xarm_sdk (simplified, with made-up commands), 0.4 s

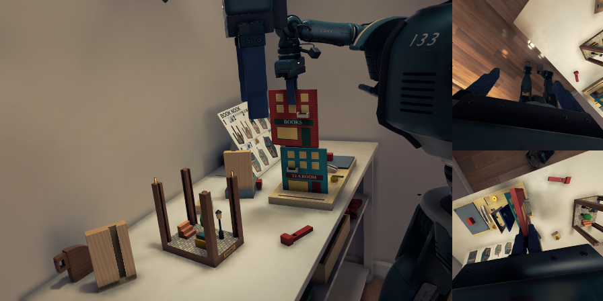R 232 -459 349, 0 0 -100, 56 83 0, 5. L 402 205 470, 0 0 -100, 0 -100 0, 110. Base. Camera 437 653 540, 1 -96 -28, -99 2 -11
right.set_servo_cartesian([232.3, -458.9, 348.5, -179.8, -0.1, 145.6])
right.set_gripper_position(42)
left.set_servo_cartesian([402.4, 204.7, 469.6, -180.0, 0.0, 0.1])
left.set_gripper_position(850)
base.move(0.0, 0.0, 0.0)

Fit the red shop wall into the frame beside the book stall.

right.set_servo_cartesian([308.7, -405.9, 380.8, -179.4, 0.0, 105.3])
right.set_gripper_position(0)
left.set_servo_cartesian([402.7, 204.7, 469.7, -180.0, 0.0, 0.1])
